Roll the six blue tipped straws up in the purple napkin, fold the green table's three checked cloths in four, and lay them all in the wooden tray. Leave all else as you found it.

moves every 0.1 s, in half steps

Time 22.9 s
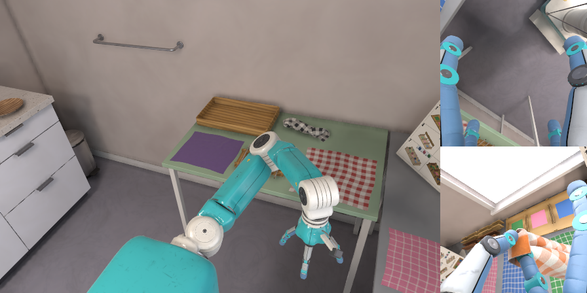C539 R566652260590542492458591504000t500498624i575500622m500506626r425500622e473658215 L541692375500600500458500409126t500573623i573500623m500427623r427500623e522662442

hold
hold
hold
hold
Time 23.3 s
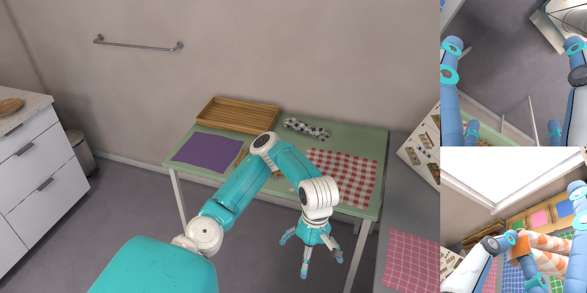C539 R566652260590542492458591504000t500498624i575500622m500506626r425500622e473658215 L541692375500600500458500409126t500573623i573500623m500427623r427500623e522662442

hold
hold
hold
hold
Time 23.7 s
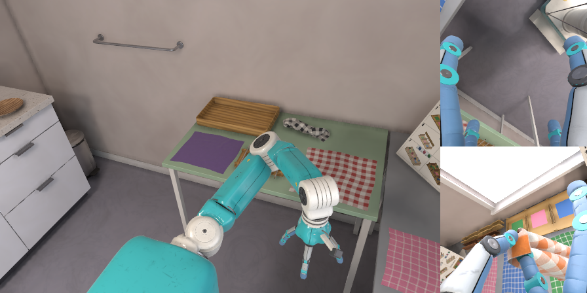C539 R566652260590542492458591504000t500498624i575500622m500506626r425500622e473658215 L541692375500600500458500409126t500573623i573500623m500427623r427500623e522662442

hold
hold
hold
hold
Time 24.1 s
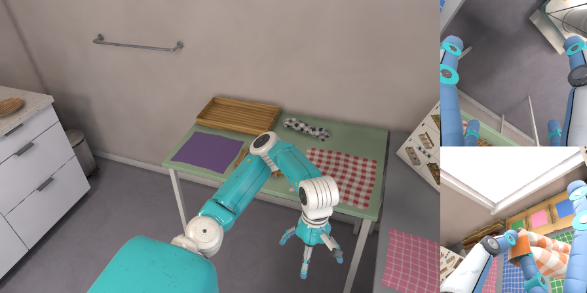C539 R566652260590542492458591504000t500498624i575500622m500506626r425500622e473658215 L541692375500600500458500409126t500573623i573500623m500427623r427500623e522662442

hold
hold
hold
hold
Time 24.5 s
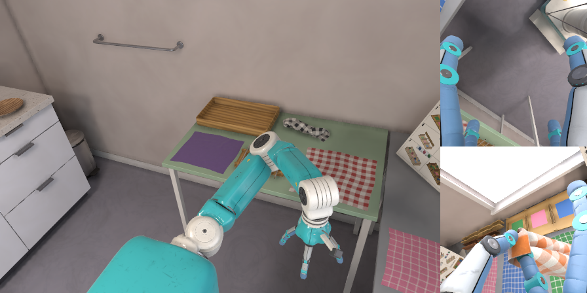C539 R566652260590542492458591504000t500498624i575500622m500506626r425500622e473658215 L541692375500600500458500409126t500573623i573500623m500427623r427500623e522662442

hold
hold
hold
hold
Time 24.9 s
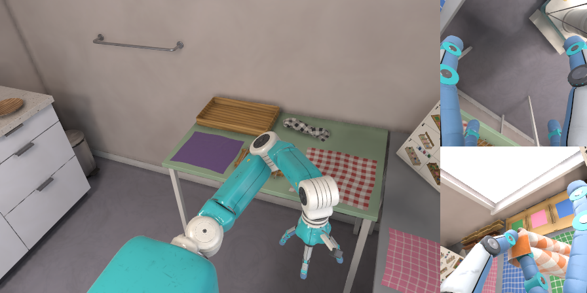C539 R566652260590542492458591504000t500498624i575500622m500506626r425500622e473658215 L541692375500600500458500409126t500573623i573500623m500427623r427500623e522662442

hold
hold
hold
hold
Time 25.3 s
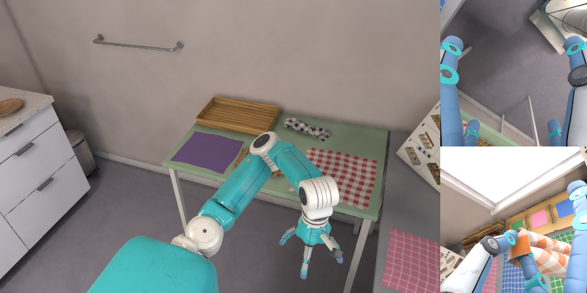C539 R566652260590542492458591504000t500498624i575500622m500506626r425500622e473658215 L541692375500600500458500409126t500573623i573500623m500427623r427500623e522662442

hold
hold
hold
hold
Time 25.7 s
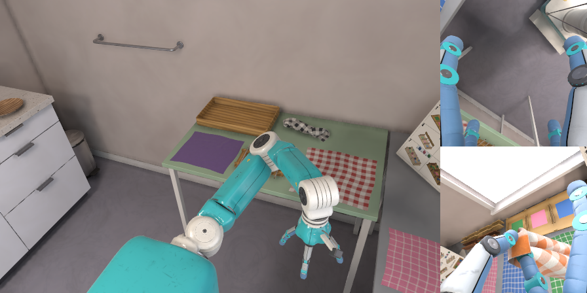C539 R566652260590542492458591504000t500498624i575500622m500506626r425500622e473658215 L541692375500600500458500409126t500573623i573500623m500427623r427500623e522662442

hold
hold
hold
hold
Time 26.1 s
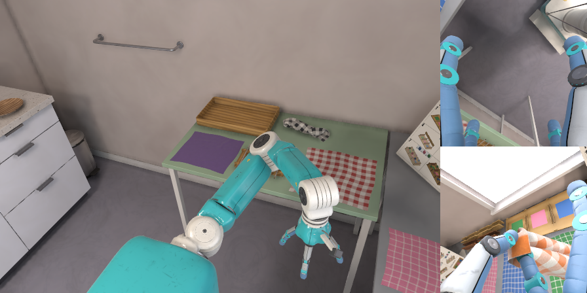C539 R566652260590542492458591504000t500498624i575500622m500506626r425500622e473658215 L541692375500600500458500409126t500573623i573500623m500427623r427500623e522662442

hold
hold
hold
hold
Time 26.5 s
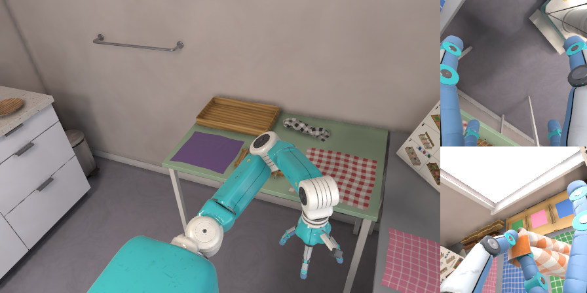C539 R566652260590542492458591504000t500498624i575500622m500506626r425500622e473658215 L541692375500600500458500409126t500573623i573500623m500427623r427500623e522662442

hold
hold
hold
hold
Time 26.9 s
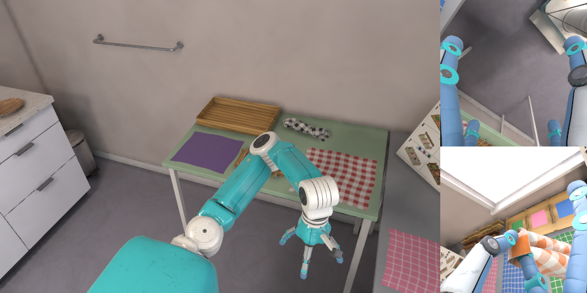C539 R566652260590542492458591504000t500498624i575500622m500506626r425500622e473658215 L541692375500600500458500409126t500573623i573500623m500427623r427500623e522662442

hold
hold
hold
hold
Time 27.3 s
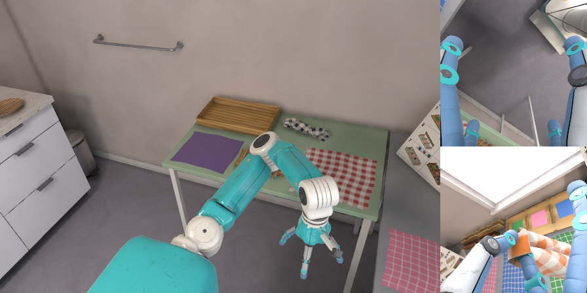C539 R566652260590542492458591504000t500498624i575500622m500506626r425500622e473658215 L541692375500600500458500409126t500573623i573500623m500427623r427500623e522662442

hold
R489494491500502500500
R476492482500506500500
R463490469500510500500
